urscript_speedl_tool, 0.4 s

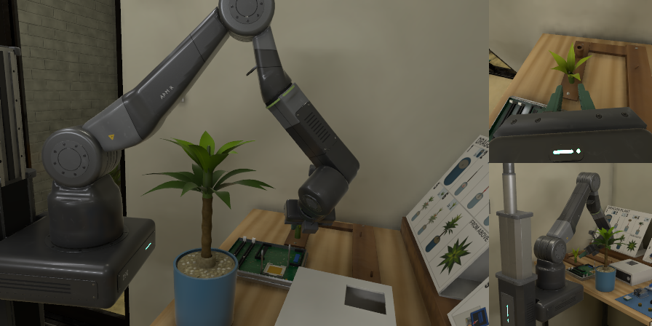R 163 336 824, -1 64 77, 100 0 1, 30. Base. Camera 407, 1 21 98, 100 -5 0

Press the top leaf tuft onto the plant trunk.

speedl(in_tool([-0.001, 0.001, 0.031, 0.00, 0.00, 0.00]), a=5)
rq_move(186)
set_base([0.000, 0.000, 0.000])
